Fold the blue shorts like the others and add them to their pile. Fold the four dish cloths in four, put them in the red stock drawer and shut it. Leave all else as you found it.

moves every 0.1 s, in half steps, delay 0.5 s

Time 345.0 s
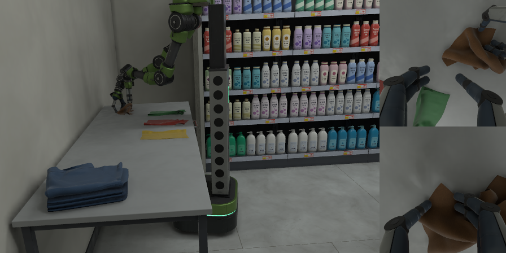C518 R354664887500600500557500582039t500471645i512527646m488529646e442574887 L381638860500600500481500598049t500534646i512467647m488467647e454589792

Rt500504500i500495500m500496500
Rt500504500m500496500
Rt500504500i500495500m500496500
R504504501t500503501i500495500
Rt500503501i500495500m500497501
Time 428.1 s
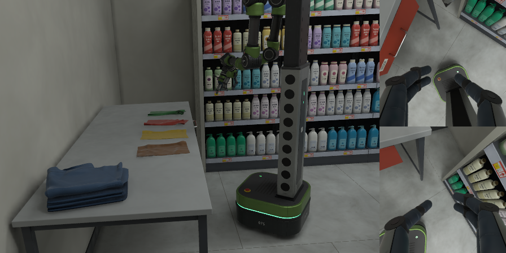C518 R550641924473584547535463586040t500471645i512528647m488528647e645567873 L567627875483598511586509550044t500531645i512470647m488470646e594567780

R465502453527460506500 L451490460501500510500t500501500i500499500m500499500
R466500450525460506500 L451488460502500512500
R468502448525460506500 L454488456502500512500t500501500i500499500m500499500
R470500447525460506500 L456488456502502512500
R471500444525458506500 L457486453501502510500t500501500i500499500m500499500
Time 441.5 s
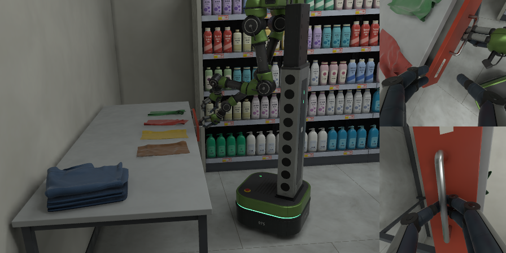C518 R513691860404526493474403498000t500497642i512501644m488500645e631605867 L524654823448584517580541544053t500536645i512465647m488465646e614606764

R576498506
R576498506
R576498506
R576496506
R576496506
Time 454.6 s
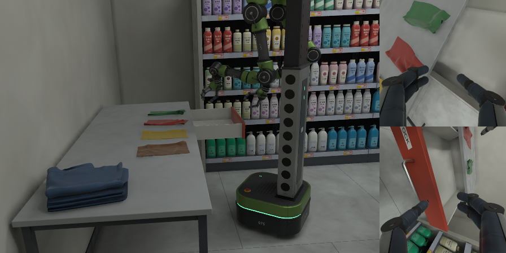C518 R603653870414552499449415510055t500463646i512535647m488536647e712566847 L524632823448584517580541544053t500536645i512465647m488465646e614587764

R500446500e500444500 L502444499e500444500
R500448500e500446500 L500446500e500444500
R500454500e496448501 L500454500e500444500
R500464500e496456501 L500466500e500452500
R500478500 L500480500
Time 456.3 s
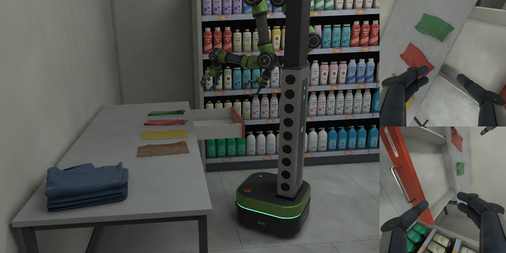C518 R603632870414551499449415510055t500463646i512535647m488536647e710545846 L524612823448584517580541544053t500536645i512465647m488465646e612565763

B523548501
B525553501
B526556501
B527560501
B528562501
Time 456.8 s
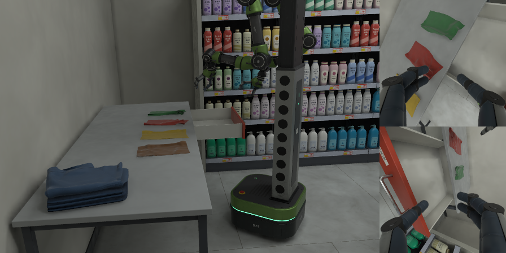C518 R588632859414551499449415510055t500463646i512535647m488536647e694545835 L509612812448584517580541544053t500536645i512465647m488465646e596565752

B529564501
B530564501
B530564501
R500500500 B529563501
B528561501
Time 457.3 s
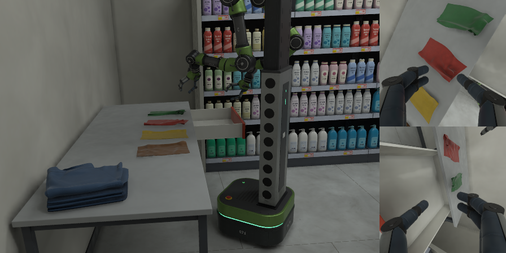C518 R560633841414551498449415510055t500463646i512535647m488536647e665545816 L481612794448584516580541544053t500536645i512465647m488465646e568565733

L502498499 B527559501
B526555501
B524551501
B521546501
B518541501
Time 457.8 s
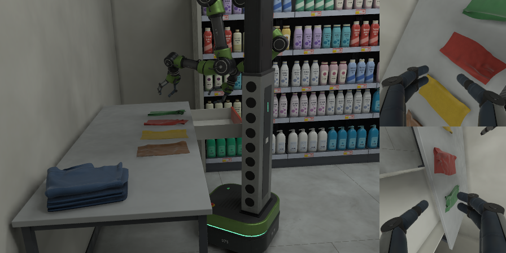C518 R527632819414552498448415510055t500463646i512535647m488536647e633545795 L449612771448584516580541545053t500536645i512465647m488465646e536565711

B516534500
B513528500
B510521500
B506514501
B503506500
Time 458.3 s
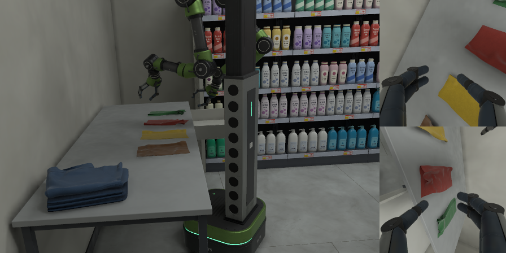C518 R501633801414552498448415509055t500463646i512535647m488536647e608545779 L423612753448584516580541545053t500536645i512465647m488465646e512565695

hold
hold
hold
hold
hold
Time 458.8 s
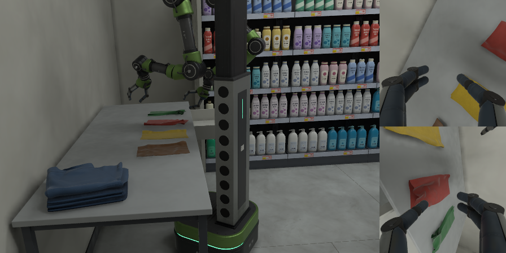C518 R490633794414552498448415509055t500463646i512535647m488536647e599545772 L412612746448584516580541545053t500536645i512465647m488465646e503565688

R494500500497502499500 L498504501
R492500503495506497500 L499506504499502498500
R488500508491510497500 L501508508
R484500514486514496500 L502510512499504496500
R479500518481518494500 L504516518499504496500
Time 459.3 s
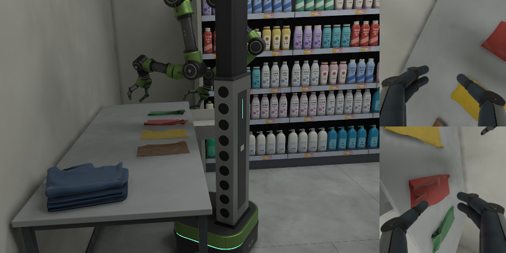C518 R491632794414551498449415510055t500463646i512535647m488536647e599545773 L413612746448584516579541545053t500536645i512465647m488465646e503565688

R473500522478522492500 L503518520498506494500
R468498525474526492500 L502522525498506494500
R464498531472530492500 L503526527500506494500
R461496536470534491500 L504528530499508492500
R462494538468534492500 L506528532497508492500
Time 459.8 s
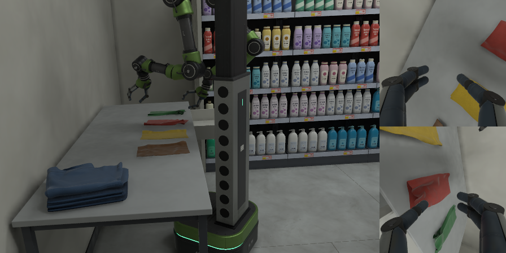C518 R489633796415553500448417517055t500463646i512535647m488536647e595547770 L413614748449585516581540544053t500536645i512465647m488465646e501565689

R463492542468534492500 L506526532497508492500
R465490546468534494500 L508526531497508492500
R464488550468536494500 L508526531497508492500
R467488551468536494500 L511526532497508492500
R468486555468536494500 L511526532497508492500
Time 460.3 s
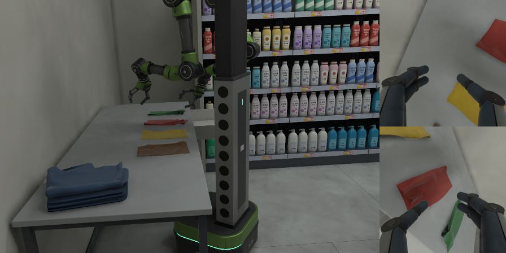C518 R482632802419558506449425543055t500463646i512535647m488536647e586552767 L413619753454587518584537539053t500536645i512465647m488465646e496566691

R469486559471538495500 L511524532497508492500
R470486563472538492500 L513524532497508492500
R473488564472538492500 L513524532497508492500
R476488567474538492500 L515524531497508492500
R477488569474540492500 L515524531497508492500
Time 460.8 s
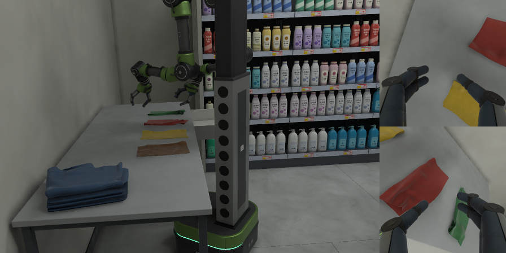C518 R475631812424564512460441570055t500463646i512535647m488536647e573558768 L415624760459590518588533534053t500536645i512465647m488465646e491567693

R477488571475540489500 L515522531497508492500
R477488571477540489500 L516522530497508491500
R477490569481540487500 L516520530495508491500
R477492569483542487500 L519520532496508493500
R479496564482542485500 L519520532496508493500
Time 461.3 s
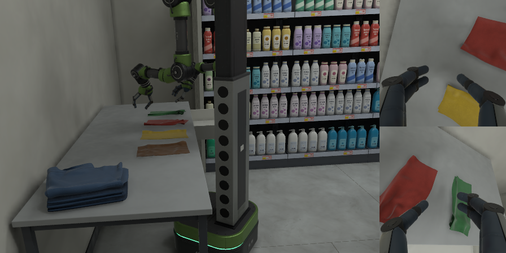C518 R469628825432571518479458589055t500463646i512535647m488536647e562562773 L417630766465592518591529528053t500536645i512465647m488465646e486567697

R482500559482542485500 L520520529497508492500
R485504551485542486500 L520520529496508493500
R489508548485544486500 L522520528496508493500
R489512544485544486500 L523518530496508493500
R491514541483544487500 L523518530495508491500
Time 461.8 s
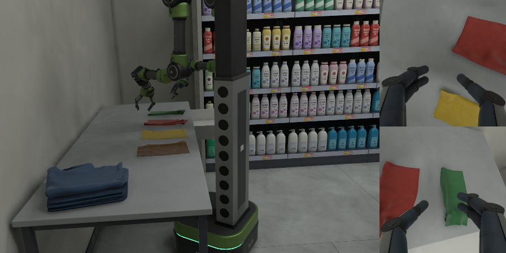C518 R464627840445580524504474596055t500463646i512535647m488536647e552566781 L420634773472594517594524522053t500536645i512465647m488465646e482567701

R492518534484542489500 L525516530495510491500
R494518532484544489500 L527516529495510491500
R494520527484544491500 L527516529496508493500
R494520525484544491500 L526516527496508493500
R493520523484544491500 L526514527496508493500
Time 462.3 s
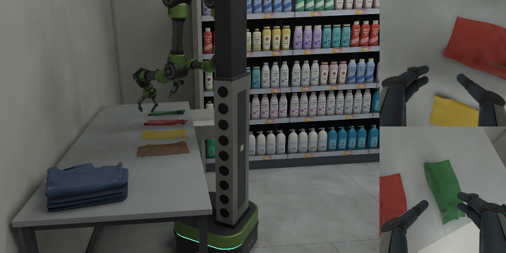C518 R461629851462588528531483594055t500463646i512535647m488536647e545567789 L424639780477596516597520516053t500536645i512465647m488465646e478566706

R492522520484544491500 L528514527496508493500
R493522517485544492500 L530512526496508493500
R492522515485544492500 L532514525493508492500
R492522513484544495500 L532512525493510492500
R489522510484544495500 L532512525493510492500
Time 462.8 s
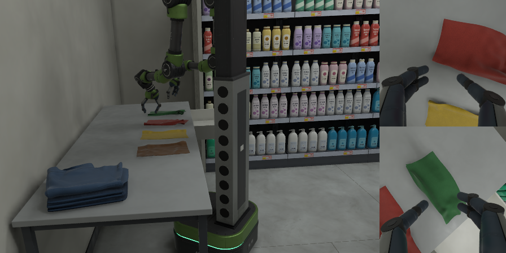C518 R460633857478594527557490581055t500463646i512535647m488536647e540567794 L430643786484598513598515509053t500536645i512465647m488465646e474565712

R488524508484544495500 L534510525496508493500
R485522507485546494500 L534510525496508493500
R485524505486546496500 L535508522494508494500
R484522503487546498500 L535508522494508494500
R482524502485544499500 L536508520494508494500
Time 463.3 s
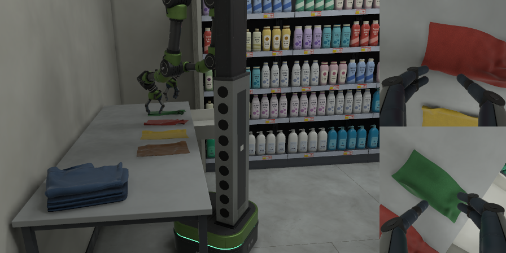C518 R458638861491598520580495560055t500463646i512535647m488536647e536567799 L436646791490599509599510503053t500536645i512465647m488465646e471564718

R481522500485544501500 L536506520494508494500
R479520501488542502500 L535504516494508494500
R480518498490538501500 L530502515494508494500
R482514497492532503500 L527502512494506496500
R484512497492526503500 L522502509497506497500
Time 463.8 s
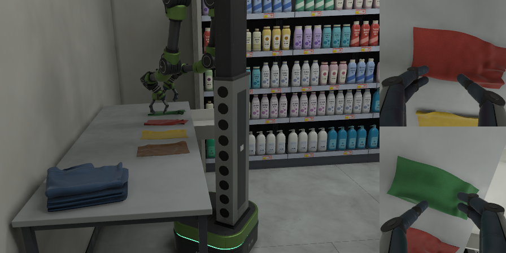C518 R455644862499599511595497532055t500463646i512535647m488536647e531566803 L443648797495600506600505496053t500536645i512465647m488465646e470562725

R487508498494522502500 L519502506497504497500
R491506497496516501500 L514502504
L509500501
L504498501
hold
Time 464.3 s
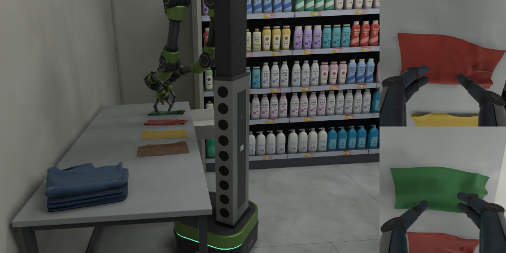C518 R451648862500600502600499505055t500463646i512535647m488536647e528565805 L449649800499600501600501491053t500536645i512465647m488465646e469560730

hold
hold
hold
hold
R503498497 L498500494
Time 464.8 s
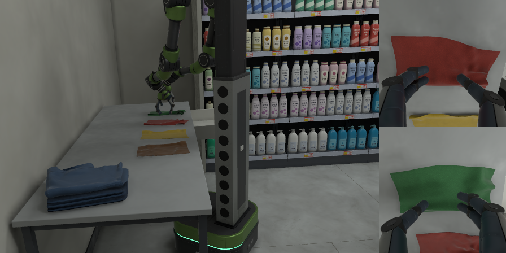C518 R449649862500600500600500497055t500463646i512535647m488536647e527565806 L451649801500600500599500490053t500536645i512465647m488465646e469559732

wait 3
L501498497
hold
hold
L501502497
L501508497
L501516497
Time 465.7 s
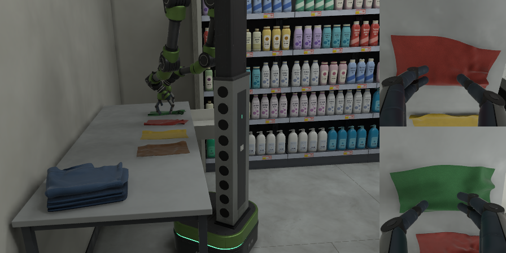C518 R450649862500600500600500497055t500463646i512535647m488536647e528565806 L451649801500600500599500490053t500536645i512465647m488465646e469559731

L503522497
L504528499
L506534498500502500500
L506538498
L506538498
L506536498
L504530499
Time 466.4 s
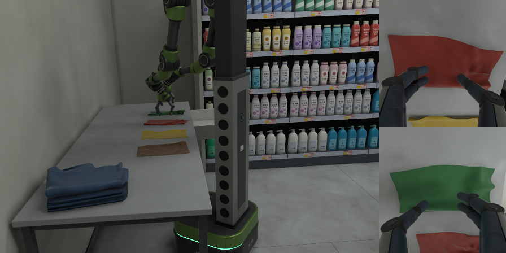C518 R450649862500600500600500497055t500463646i512535647m488536647e528565806 L451653801500600500599500490053t500536645i512465647m488465646e468559733

L503524497
L503516497
L503510497
hold
hold
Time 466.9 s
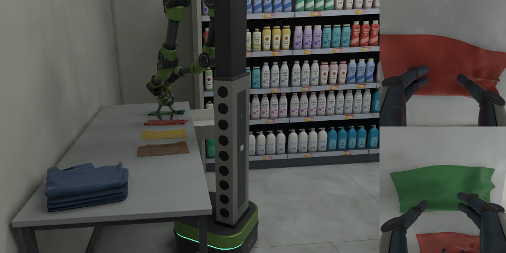C518 R450649862500600500600500497055t500463646i512535647m488536647e528565806 L452661801500600500599500489053t500536645i512465647m488465646e465555739

hold
hold
L501500497
L501502497
L501504497
